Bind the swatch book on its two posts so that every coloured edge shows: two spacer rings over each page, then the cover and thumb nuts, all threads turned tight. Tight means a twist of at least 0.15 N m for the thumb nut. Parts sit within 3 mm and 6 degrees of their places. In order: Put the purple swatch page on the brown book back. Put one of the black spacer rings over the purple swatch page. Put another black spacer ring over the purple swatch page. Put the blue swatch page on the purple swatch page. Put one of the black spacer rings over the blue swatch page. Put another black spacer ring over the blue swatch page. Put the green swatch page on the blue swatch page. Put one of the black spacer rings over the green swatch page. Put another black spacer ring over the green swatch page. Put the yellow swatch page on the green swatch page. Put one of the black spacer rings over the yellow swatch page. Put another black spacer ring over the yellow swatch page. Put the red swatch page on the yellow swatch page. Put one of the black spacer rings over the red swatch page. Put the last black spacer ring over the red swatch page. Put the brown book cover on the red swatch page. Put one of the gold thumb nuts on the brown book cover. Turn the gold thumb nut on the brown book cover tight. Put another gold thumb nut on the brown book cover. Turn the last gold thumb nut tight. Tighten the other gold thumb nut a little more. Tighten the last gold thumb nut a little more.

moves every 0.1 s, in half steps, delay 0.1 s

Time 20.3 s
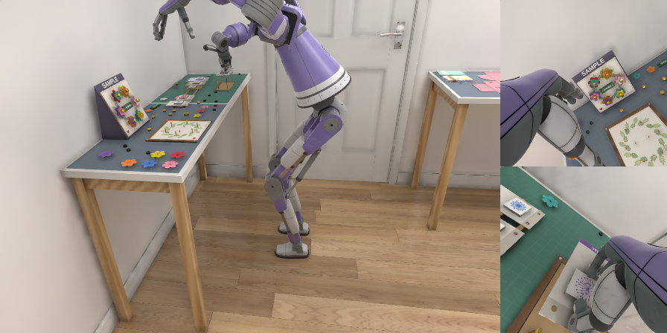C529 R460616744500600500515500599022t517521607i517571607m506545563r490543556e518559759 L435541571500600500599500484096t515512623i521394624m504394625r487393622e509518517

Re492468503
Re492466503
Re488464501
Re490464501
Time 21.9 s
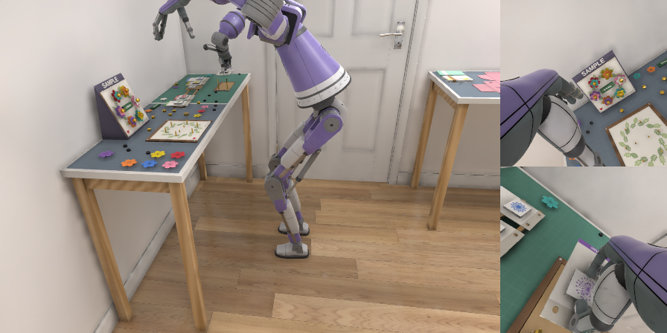C529 R460616743500600500515500599022t516521607i517572608m506545563r490543556e507529756 L435541570500600500599500484096t515512623i521394624m504394625r487393622e509518517

hold
hold
R500502498
R499504494
R499504490502502502500
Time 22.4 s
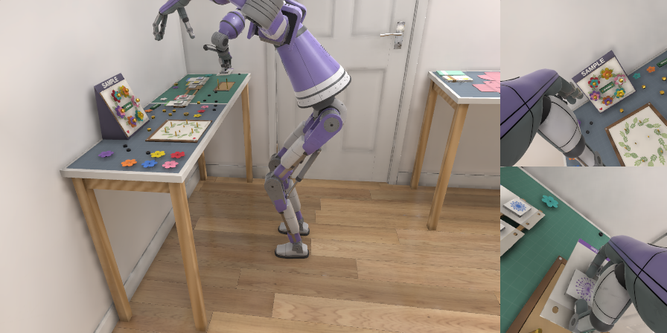C529 R460617743500600500515500599022t516521607i517572608m506545563r490543556e507529756 L435541571500600500599500484096t515512623i521394624m504394625r487393622e509518516

R497504490
R497504490500502502500
R497506490500502502500e494510499
R499506490e494510499
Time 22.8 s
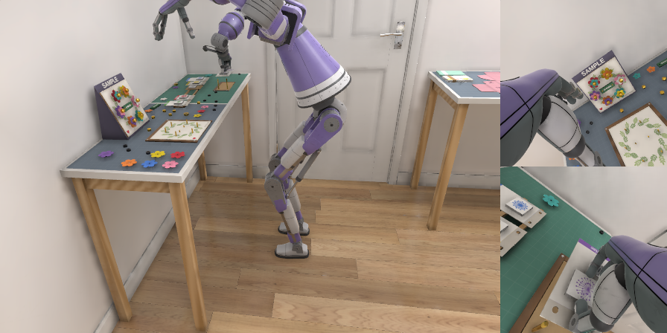C529 R460618741499600500517500599022t516521607i517572608m506545563r490543556e505529755 L435541571500600500599500484096t515512623i521394624m504394625r487393622e509518516

R499506490502502502500e494508499
R497504490e494510499
R497504488500502502500
R497504490500502502500
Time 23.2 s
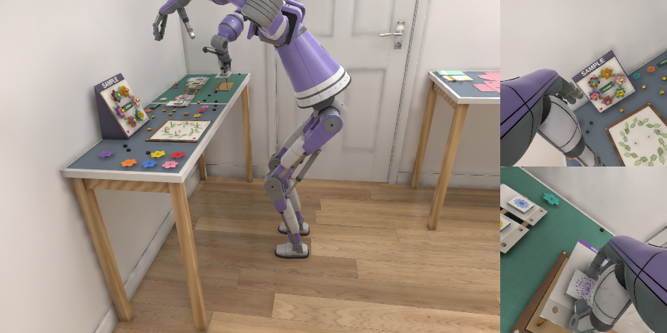C529 R459619739498600501518499598022t516521607i517572608m506545563r490543556e503532755 L435541571500600500599500484096t515512623i521394624m504394625r487393622e509518517

R499506494e494512499
R500504498e502512504
R504506500e508514503
Re508516505
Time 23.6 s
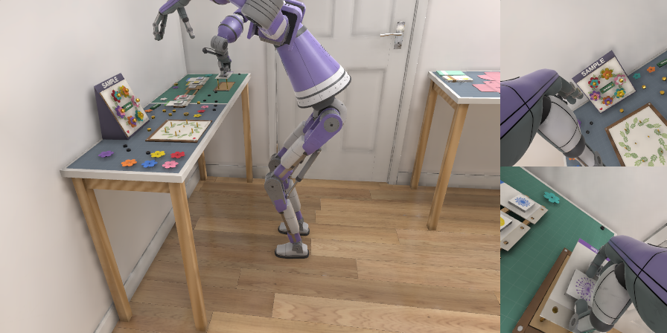C529 R459620738497600501519499598022t516521607i517572608m506545563r490543556e503534755 L435541571500600500599500484096t515512623i521394624m504394625r487393622e509518516

R502504502
R502504502e508512505
R502506502e508514505
R500508500e506516505
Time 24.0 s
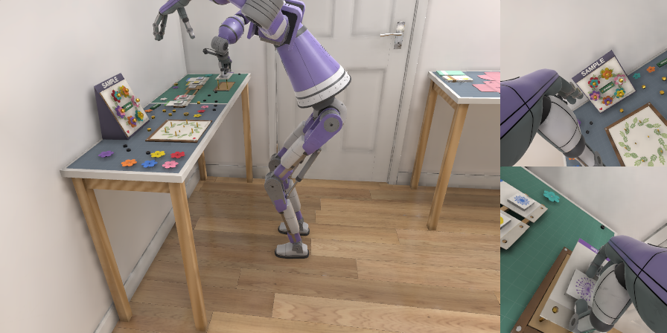C529 R459621738497600501519499598022t516521607i517572608m506545563r490543556e504536756 L435541571500600500599500484096t515512623i521394624m504394625r487393622e509518516

R500510500e502512502
R500510500e496512498
R500510500e496510498
R500512500e498508500
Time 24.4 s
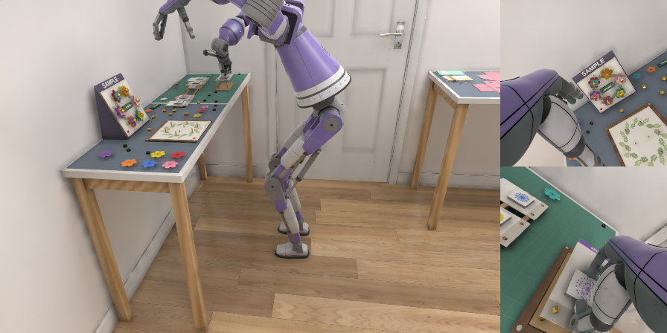C529 R460623738497600501519499598022t516521607i517572608m506545563r490543556e504539756 L435541571500600500599500484096t515512623i521394624m504394625r487393622e509518517

R500512500e496510498
R500512500e496510498
R500512500t502507498i501493499e500512500
R500512500
